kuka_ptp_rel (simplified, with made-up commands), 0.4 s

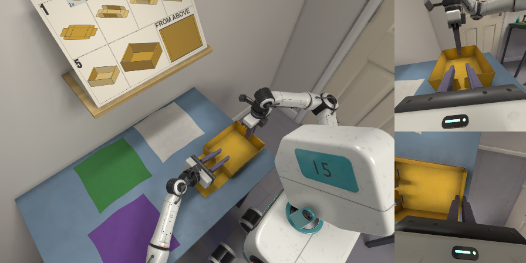R joints 83 61 -66 117 -85 108 62, 392 -274 44, 1 0 -100, -9 -100 0, 10. L joints 56 34 -63 106 -65 43 -52, 407 -97 64, -8 -96 -26, -100 9 0, 35. Torso joints 195. Base. Camera 183 332 969, 36 -41 -84, -73 -69 2

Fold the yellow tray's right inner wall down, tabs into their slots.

R: PTP_REL {A1 0.05, A2 0.03, A3 0.03, A4 0.05, A5 0.06, A6 0.03, A7 0.04}
R: GRIP(7.5)
L: PTP_REL {A1 0.05, A2 0.03, A3 -0.01, A4 0.09, A5 -0.04, A6 -0.03, A7 0.10}
L: GRIP(36.2)
